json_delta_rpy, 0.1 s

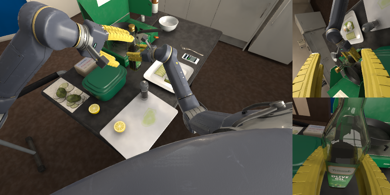R 752 -231 173, 79 51 -35, 54 -84 0, 59. L 515 -120 394, 21 -73 -65, -8 65 -76, 86. Camera 85 -28 732, 50 -22 -84, -40 -92 0

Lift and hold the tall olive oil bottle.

{"right": {"grip": 0.45}}
